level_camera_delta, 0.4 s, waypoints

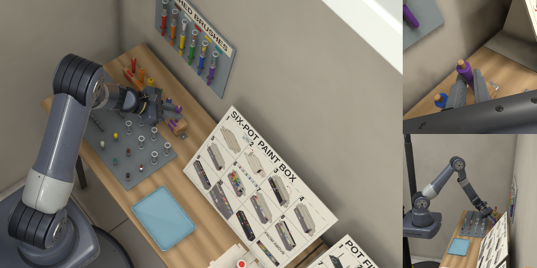R 86 1411 775, 87 49 8, 9 0 -100, 14. Base. Camera 1509, 10 89 45, 99 -11 0

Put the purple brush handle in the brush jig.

R500520500500500500486 B500500500
